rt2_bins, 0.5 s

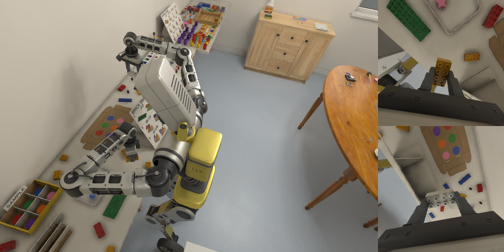R 490 -369 1123, 0 0 -100, 99 -12 0, 62. L 280 51 943, 0 0 -100, 62 -79 0, 30. Base. Camera -122 568 1892, 16 -65 -74, -93 -34 10

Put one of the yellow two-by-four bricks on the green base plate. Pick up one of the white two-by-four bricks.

0 128 128 128 128 128 128 133 128 156 134 128 128 152 255 128 128 128
